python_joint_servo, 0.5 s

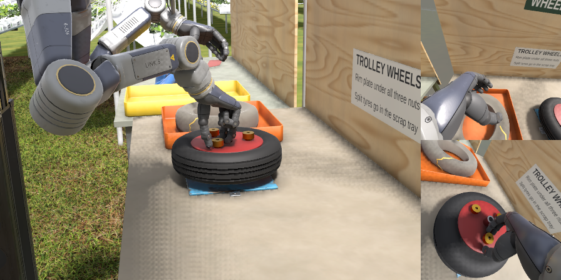R joints 68 48 -106 111 38 -57 12, 418 -113 110, 0 0 -100, 79 61 0, 34, tips 14 22 124, 24 70 125, 6 71 126, -9 40 58, -22 41 52. L joints 82 22 -45 107 61 -82 10, 460 310 242, 23 -64 -73, -96 -27 -6, 65, tips 15 -7 124, 21 -87 125, 4 -87 126, -13 -87 122, -28 -89 109. Torso joints 716. Base. Camera 290 -1253 457, 9 95 -29, 99 -11 -3
right.servo_j([1.178, 0.835, -1.847, 1.934, 0.664, -0.990, 0.217])
right.gripper.move(0.034)
right.move_thumb(0.014, 0.022, 0.124)
right.move_index(0.024, 0.070, 0.125)
right.move_middle(0.006, 0.071, 0.126)
right.move_ring(-0.009, 0.040, 0.058)
right.move_little(-0.022, 0.041, 0.052)
left.servo_j([1.426, 0.387, -0.793, 1.866, 1.068, -1.428, 0.183])
left.gripper.move(0.065)
left.move_thumb(0.015, -0.007, 0.124)
left.move_index(0.021, -0.087, 0.125)
left.move_middle(0.004, -0.087, 0.126)
left.move_ring(-0.013, -0.087, 0.122)
left.move_little(-0.028, -0.089, 0.109)
torso.move(0.716)
base.move(0.000, 0.000, 0.000)

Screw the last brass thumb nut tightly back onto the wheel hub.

right.servo_j([0.950, 1.095, -1.756, 1.615, 1.612, -1.009, -0.994])
right.gripper.move(0.037)
right.move_thumb(0.015, 0.021, 0.124)
right.move_index(0.024, 0.073, 0.125)
right.move_middle(0.006, 0.073, 0.125)
right.move_ring(-0.010, 0.040, 0.064)
right.move_little(-0.021, 0.039, 0.058)
left.servo_j([1.428, 0.388, -0.792, 1.865, 1.070, -1.430, 0.181])
left.move_middle(0.004, -0.088, 0.126)
